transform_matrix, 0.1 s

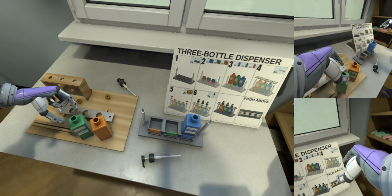R 408 -449 243, 45 45 -78, 71 -70 0, 31, tips 15 15 124, 15 78 125, 6 43 74, -10 40 66. L 354 274 180, -28 -52 -81, -88 48 -1, 24, tips 15 -19 125, 15 -74 125, 7 -43 74, -10 -40 66. Base. Head 3 54. Camera 148 4 572, 58 3 -81, 5 -100 0
right matrix: 0.542 0.712 0.446 0.408 0.554 -0.702 0.448 -0.449 0.632 0.004 -0.775 0.243; gripper: 0.031; thumb: 0.015 0.015 0.124; index: 0.015 0.078 0.125; middle: 0.006 0.043 0.074; ring: -0.010 0.040 0.066
left matrix: -0.388 -0.879 -0.277 0.354 -0.708 0.476 -0.522 0.274 0.591 -0.006 -0.807 0.180; gripper: 0.024; thumb: 0.015 -0.019 0.125; index: 0.015 -0.074 0.125; middle: 0.007 -0.043 0.074; ring: -0.010 -0.040 0.066
base: 0.000 0.000 0.000
head: 0.051 0.948

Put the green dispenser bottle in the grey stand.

right gripper: 0.030
left matrix: -0.388 -0.879 -0.279 0.354 -0.708 0.477 -0.521 0.274 0.591 -0.005 -0.807 0.179; ring: -0.010 -0.041 0.066
head: 0.049 0.946
